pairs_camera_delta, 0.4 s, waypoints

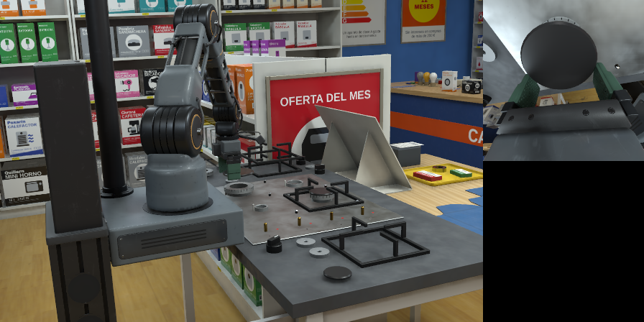R -37 34 1637, 4 97 22, 28 20 -94, 93. Base. Camera 470, -5 -97 -22

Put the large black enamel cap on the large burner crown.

position x=+2 y=+37 z=+9 rotation rx=+0.2 ry=+0.1 rz=-0.5 grip=-9
